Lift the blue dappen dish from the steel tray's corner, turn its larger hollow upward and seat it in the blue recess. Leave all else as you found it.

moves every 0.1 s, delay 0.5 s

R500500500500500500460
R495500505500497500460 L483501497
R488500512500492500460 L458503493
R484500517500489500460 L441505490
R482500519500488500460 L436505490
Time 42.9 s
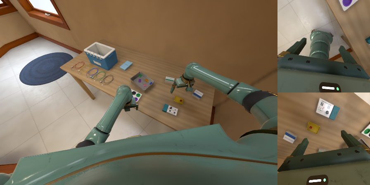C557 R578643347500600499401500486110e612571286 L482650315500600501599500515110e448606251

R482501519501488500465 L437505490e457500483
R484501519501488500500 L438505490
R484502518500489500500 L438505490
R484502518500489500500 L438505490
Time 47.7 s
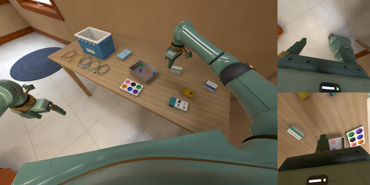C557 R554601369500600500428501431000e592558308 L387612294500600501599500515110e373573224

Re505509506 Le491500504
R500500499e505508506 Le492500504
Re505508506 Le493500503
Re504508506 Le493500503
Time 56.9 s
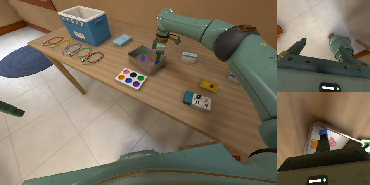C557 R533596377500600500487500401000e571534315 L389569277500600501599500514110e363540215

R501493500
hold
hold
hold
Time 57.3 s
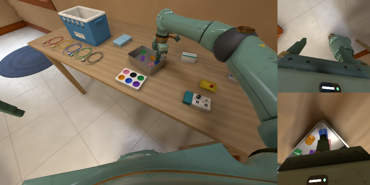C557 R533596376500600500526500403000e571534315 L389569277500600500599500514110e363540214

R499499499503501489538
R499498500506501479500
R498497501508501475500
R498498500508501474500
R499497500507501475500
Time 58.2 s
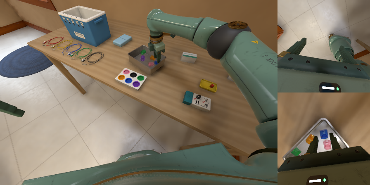C557 R533593377529595508526500403038e559531316 L389569277500600500599500514110e363540214

hold
hold
R500505500500501500500
R500511500500502500500
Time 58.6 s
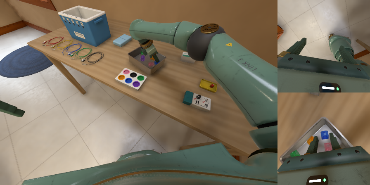C557 R532592377554583514524501403038e548533315 L389569277500600500599500514110e363540214

R500514499500502501500
R500513499500502501500
R501512499500502500500
R500511499
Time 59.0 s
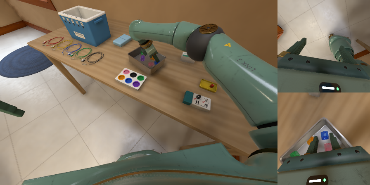C557 R532592377555583514524500403038e548533315 L389569277500600500599500514110e363540214

R500507499500501500500
hold
hold
hold
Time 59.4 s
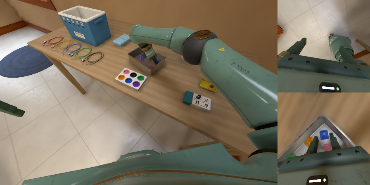C557 R532598377554583512521500402038e545538314 L389569277500600500599500514110e363540214

R501499500500500500495
hold
R500499500500500500495
hold
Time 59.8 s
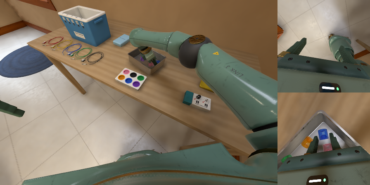C557 R532601376555583511520500402038e544539314 L389569277500600500599500514110e363540214

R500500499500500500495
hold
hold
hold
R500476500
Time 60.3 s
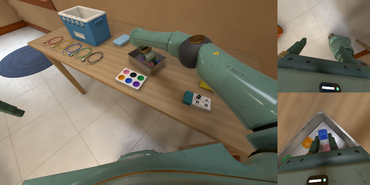C557 R532601377555583511519500402030e544539314 L389569277500600500599500514110e363540214

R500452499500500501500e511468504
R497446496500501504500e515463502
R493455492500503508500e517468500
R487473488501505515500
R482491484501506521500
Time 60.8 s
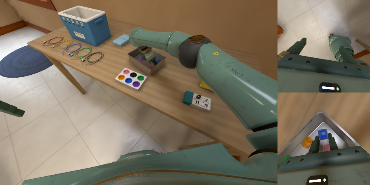C557 R532597376555583511520500402029e545537314 L389569277500600500599500514110e363540214

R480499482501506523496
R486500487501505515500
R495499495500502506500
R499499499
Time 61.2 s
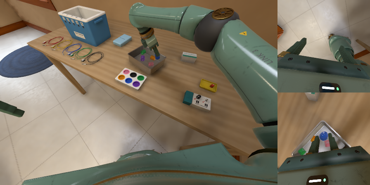C557 R529579374544589511516504401024e554523315 L389569277500600500599500514110e363540214

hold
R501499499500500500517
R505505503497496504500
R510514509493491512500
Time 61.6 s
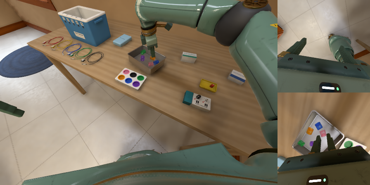C557 R523579369525596510508509401020e563521315 L389569277500600501599500514110e363540214

R515521513490488517500
R517522514489486517500
R515520513489486517500
R514518512489487517500
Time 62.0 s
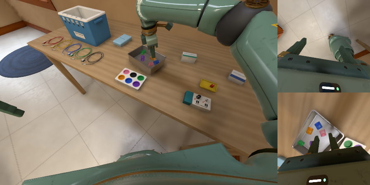C557 R524580369522597509511507401037e565522315 L389569277500600501599500514110e363540215

R512515509492490513500
R506508503497495506500
hold
hold
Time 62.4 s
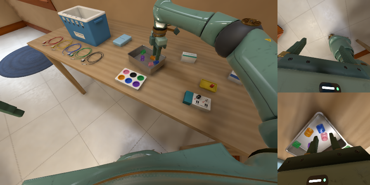C557 R530589375496600494530496405037e569533315 L389569277500600501599500514110e363540214

hold
R499505500
R499511499500499499500
R499513499
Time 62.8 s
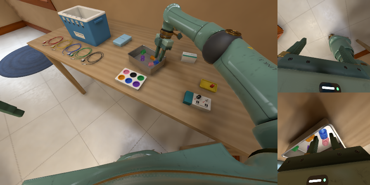C557 R533593377485598486539493408037e564536316 L389569277500600500599500514110e363540214

R500512500
R500512500
R500511500
R500506500
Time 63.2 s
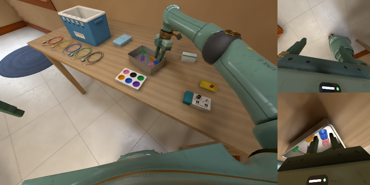C557 R533596377485598486539493408037e563538316 L389569277500600500599500514110e363540214

hold
hold
R500499499501500500495
hold
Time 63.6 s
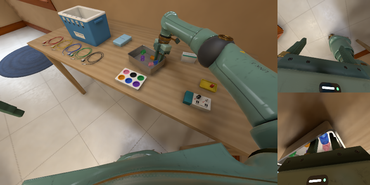C557 R533601377486598486540493408037e560540315 L389569277500600500599500514110e363540214

R501500500500500500495
hold
R500500500500500500495
hold
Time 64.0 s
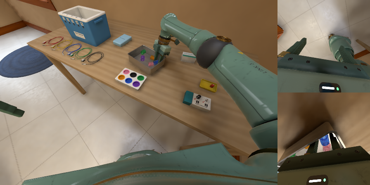C557 R533602377486598486540493408037e560541315 L389569277500600500599500514110e363540214

hold
R500500499
hold
hold
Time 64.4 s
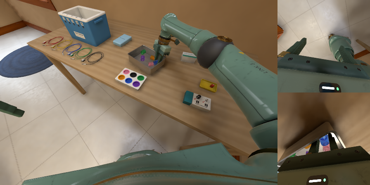C557 R533602377486598487540493408029e561541315 L389569277500600500599500514110e363540214

R500475500
R500451499
R497447496504497498500e518471501
R494457493508494495500
R490475489512492492500
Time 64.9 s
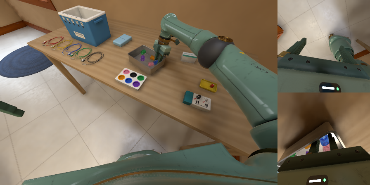C557 R533602377486598487540493408029e562541315 L389569277500600500599500514110e363540214

R486490486516490490500
R484497485518488489500
R484498486518487489500
R484498486517487489500
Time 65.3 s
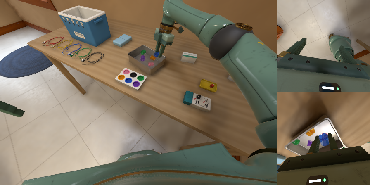C557 R532582376490599493543498410029e569530316 L389569277500600500599500514110e363540214

R484497486517488490500
R484496486518488490500
R483496486518488489500
R482497485518489489500
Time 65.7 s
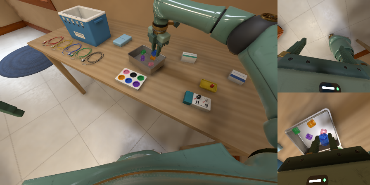C557 R525579370506598519559511420029e577527314 L389569277500600500599500514110e363540214

R482496485518488489500
R483495486518488488500
R483495486518489488500
R482495485518488489500
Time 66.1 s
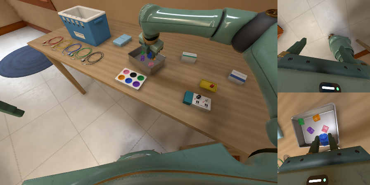C557 R518578365516587546575520437029e577525314 L389569277500600500599500514110e363540214

R480496484518488489500
R478503482518488489500
R476511479518488489500
R473520475518489489500
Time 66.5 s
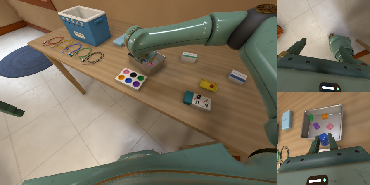C557 R510576358519568571588520457029e570523315 L389569277500600500599500514110e363540214

R471527473517490490500
R473526476514491491500
R479520481511492493500
R489510489506495497500
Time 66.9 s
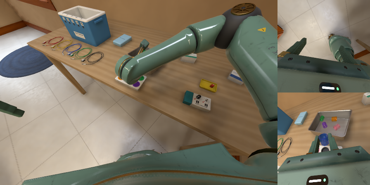C557 R500578351513543589597512480029e557525316 L389569277500600500599500514110e363540214

R497503496
hold
hold
hold
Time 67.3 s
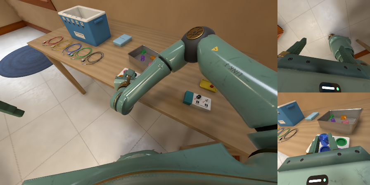C557 R488588341505521598600501495029e540535313 L389569277500600500599500514110e363540214

hold
hold
R501500500
hold
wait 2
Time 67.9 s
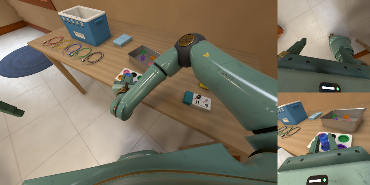C557 R487589340503520598600501497029e539537313 L389569277500600500599500514110e363540214

R500506501501500499500
R500512501
R500509500
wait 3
R500500500
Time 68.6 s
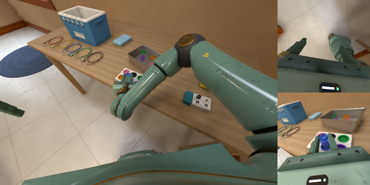C557 R487591340503519598600500497029e538539312 L389569277500600500599500514110e363540214

R500502500
R500503500
R500504500
R500505500
R500505500
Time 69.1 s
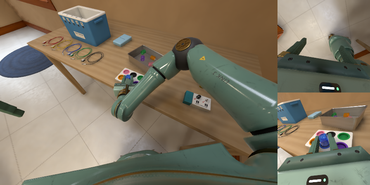C557 R487593340503519598600500497029e538539312 L389569277500600500599500514110e363540214

R500505499
R501505499
R501504499
R501506500
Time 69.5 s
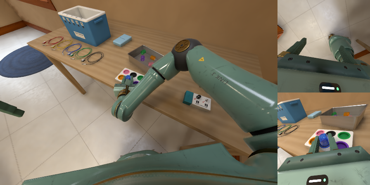C557 R487595341503519598600500497029e537541312 L389569277500600500599500514110e363540214

R500500500
hold
hold
hold
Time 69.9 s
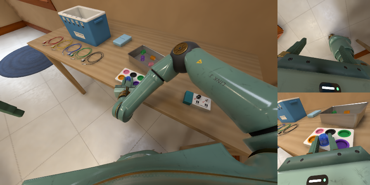C557 R487596341503518598600500497029e537542312 L389569277500600501599500514110e363540215

hold
hold
R501500499500500500523
hold
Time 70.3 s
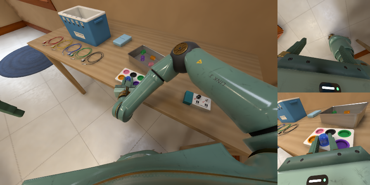C557 R487596341503519598600500497029e537542312 L389569277500600500599500514110e363540214

hold
hold
hold
hold
R500495498
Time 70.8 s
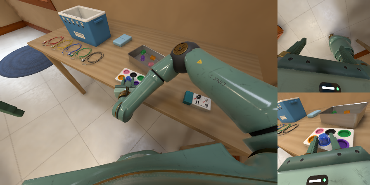C557 R487597341503519598600500497052e537542312 L389569277500600500599500514110e363540214

R500481493
R500469488
R500466484e495474500
R499466482e481455494
R499466480e473443487
R500470482500501499500e476448484
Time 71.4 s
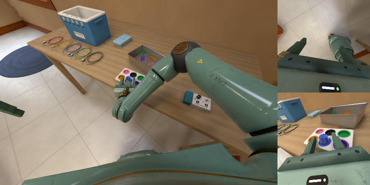C557 R487593339503519598600500497052e538540312 L389569277500600500599500514110e363540214

R501483490e485470488
hold
hold
hold
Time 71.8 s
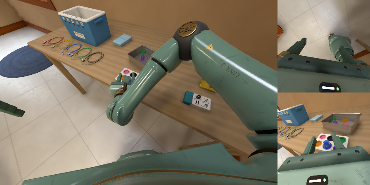C557 R487578332502519598600500498052e532523310 L389569277500600500599500514110e363540214

hold
hold
hold
hold
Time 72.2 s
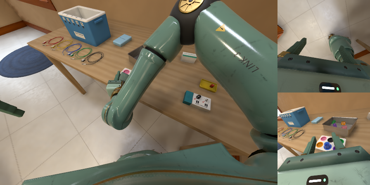C557 R487574329503519598600499497052e529515307 L389569277500600500599500514110e363540214

hold
hold
hold
hold
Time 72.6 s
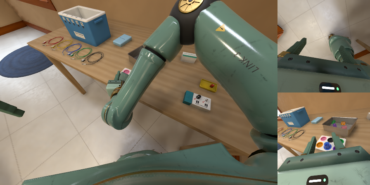C557 R487574329504519598600499496052e529515307 L389569277500600500599500514110e363540214

hold
hold
hold
hold
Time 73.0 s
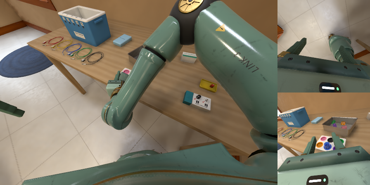C557 R487574329504519598600499496052e528515307 L389569277500600500599500514110e363540214

done
